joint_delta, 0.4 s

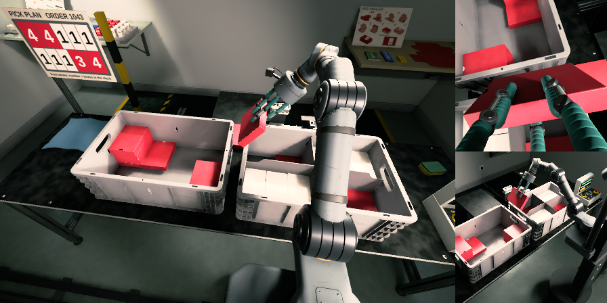R joints -2 2 44 57 6 99 23, 673 179 348, -2 58 -82, 86 43 28, 45. Torso joints 740. Base. Head 10 49. Camera 17 183 871, 65 12 -75, 17 -98 0

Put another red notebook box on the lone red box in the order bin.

R476496503500516475526469 B500500500
